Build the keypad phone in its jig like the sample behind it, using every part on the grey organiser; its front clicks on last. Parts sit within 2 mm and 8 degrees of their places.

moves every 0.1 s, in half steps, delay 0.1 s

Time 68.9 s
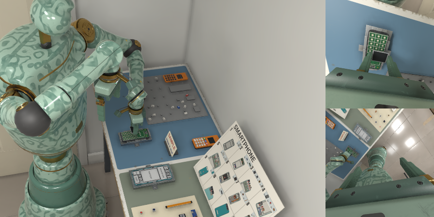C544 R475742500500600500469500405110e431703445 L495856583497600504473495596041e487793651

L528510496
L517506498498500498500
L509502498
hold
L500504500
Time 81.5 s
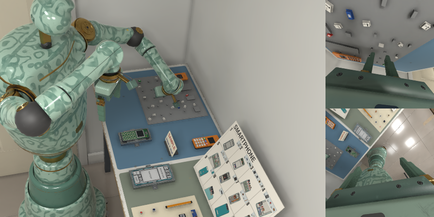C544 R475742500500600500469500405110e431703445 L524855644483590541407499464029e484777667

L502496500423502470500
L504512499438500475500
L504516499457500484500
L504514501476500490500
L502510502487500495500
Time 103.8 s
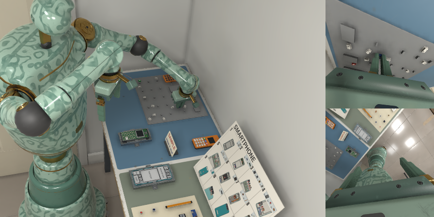C544 R475742500500600500469500405110e431703445 L548862633488596526408499460007e493784650

L478464479498546502500
L470462469495566505500
L464470461494580507500
L457482453494592507500
L456494451494598509500
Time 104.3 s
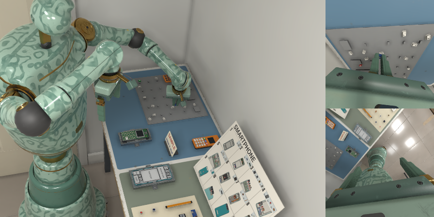C544 R475742500500600500469500405110e431703445 L539853624502597525404496527007e489781660

L454498450496600509500
L454500450498600510500
L454500450500598510500
L452500450502598511500
L454500450502598509500
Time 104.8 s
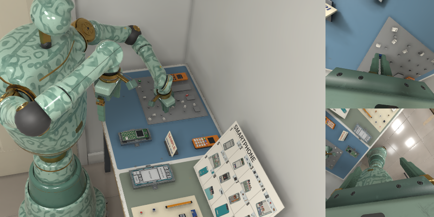C544 R475742500500600500469500405110e431703445 L526853610513598515467490594007e485782663

L452500448504598509500
L452500450506598508500
L454500452507598506500
L452500452507598506500
L452500450507596504500
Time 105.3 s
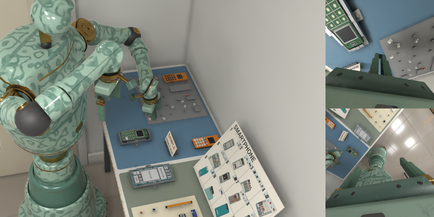C544 R475742500500600500469500405110e431703445 L514853597517598507550485585007e485784661

L454500452508594502500
L460500460508580500500
L470500470506560499500
L482504481502540498500
L490508490500522500500
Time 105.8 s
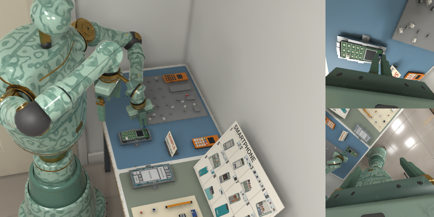C544 R475742500500600500469500405110e431703445 L503854586519598499595481525007e486787658

L495508495500510500500
L497506497500504500500
hold
hold
hold
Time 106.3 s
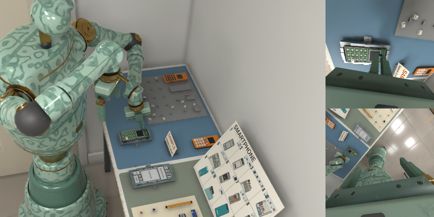C544 R475742500500600500469500405110e431703445 L503855585519598498596481520007e486788657

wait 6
L495500497
L487500493
L476502486
L472504481500502500500
L472504479
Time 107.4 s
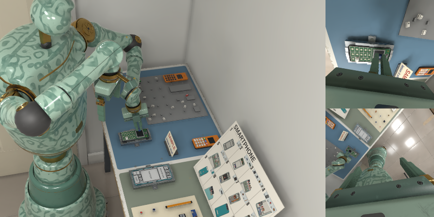C544 R475742500500600500469500405110e431703445 L498856582519598498596482520007e486790655

L473506482
L480506487
L489504495
L495502497
hold
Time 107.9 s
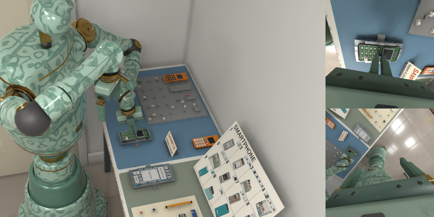C544 R475742500500600500469500405110e431703445 L494857580519598498596481520007e486793652

L498504500
L498508500
L500508500
L500506502
hold
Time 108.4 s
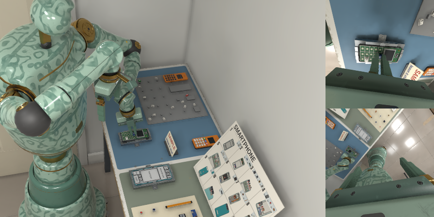C544 R475742500500600500469500405110e431703445 L494859580519598498596482519007e486794652

L500502500
hold
L498500500
L496500499499500504500
L496500499498498508500
L498500500496496516500
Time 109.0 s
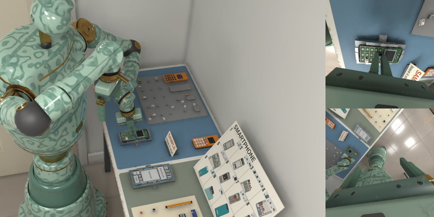C544 R475742500500600500469500405110e431703445 L493859580517598498597483520007e486793652

L500500500496496519500
L500500498496496516500
L500500498498498510500
hold
L498500498
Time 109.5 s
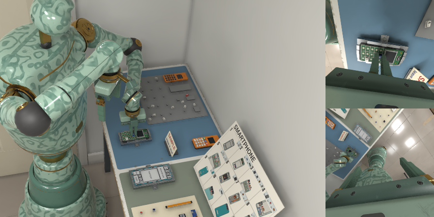C544 R475742500500600500469500405110e431703445 L494859579504600495597497523007e487792653

hold
L498500500500500500505
hold
hold
L500498500
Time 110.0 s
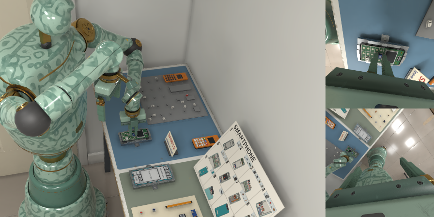C544 R475742500500600500469500405110e431703445 L494859579505600495597497523012e487792653

hold
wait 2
L500492500
L502486502500498500500
L508478510498490500500
L520472521498482500500
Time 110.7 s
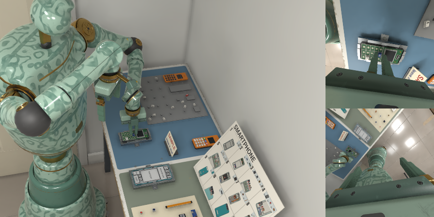C544 R475742500500600500469500405110e431703445 L495856581505600495596497528012e487790654

L536478539496468499500
L551488555494452499510
L564496570492440498500
L574500581493432496500
L579500584493428494500
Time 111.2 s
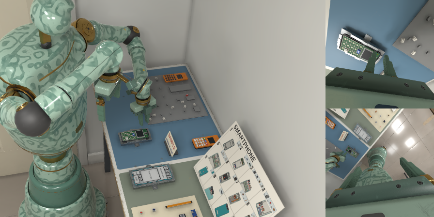C544 R475742500500600500469500405110e431703445 L510853596509599493573498568022e482780666

L579498586494428492500
L579498586494428490500
L579498586496428491500
L578498588498428491500
L578498588498428491500
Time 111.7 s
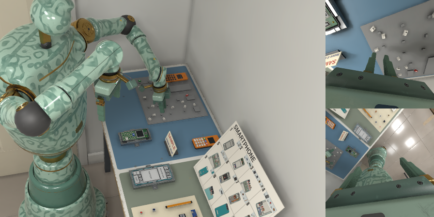C544 R475742500500600500469500405110e431703444 L534853622521598500504499600022e478773673

L576498587500430490500
L571500584502432490500
L560506569502442490500
L547514554502456492500
L529516533503472497500
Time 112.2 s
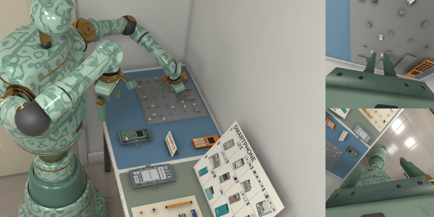C544 R475742500500600500469500405110e431703445 L550855641524596512454501589022e480775671

L514514518502486498500
L506510508500494498500
L503506505500496498500
hold
hold
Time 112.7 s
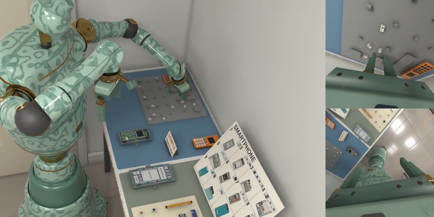C544 R475742500500600500469500405110e431703445 L553858644524596515447501585022e481777669

hold
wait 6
L502508500500500500490
L503518503
L505522503
L505520503
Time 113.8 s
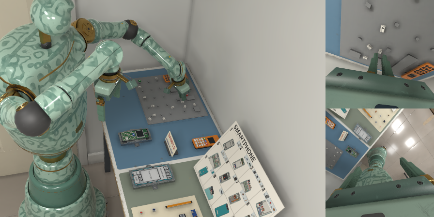C544 R475742500500600500469500405110e431703445 L554861644524596515447501585012e482779667

L503516503
L502512502
L502506502
L502502500
L500500500
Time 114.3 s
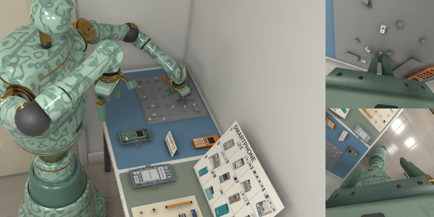C544 R475742500500600500469500405110e431703445 L554864645524596515447501585012e483780666

hold
L500500500500500500495
L500500500
hold
hold
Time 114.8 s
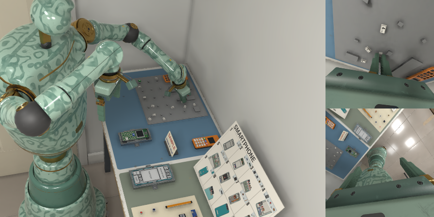C544 R475742500500600500469500405110e431703445 L554864645524596515447501585007e483781666

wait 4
L500492500
L498484498500502500500
L488476489502510502500
L476470478501522504500
L458464458501540506500
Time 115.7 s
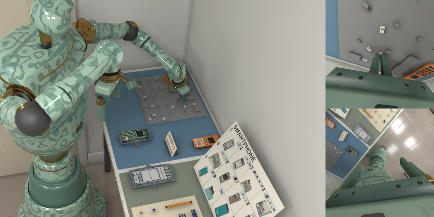C544 R475742500500600500469500405110e431703445 L552859642524596513454499589007e481778669

L442462439502556509500
L427474424506570512500
L415486413508580512500
L410494408509586512500
L410500408512588511500
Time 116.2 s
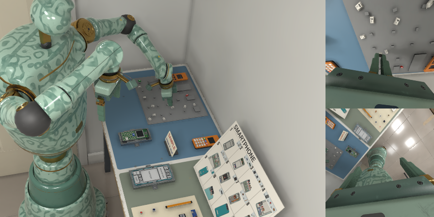C544 R475742500500600500469500405110e431703445 L531853621521598504521492597007e479774672

L412502410513586507500
L412502410513586507500
L413500412513586505500
L417500415512582501500
L431500427511568498500
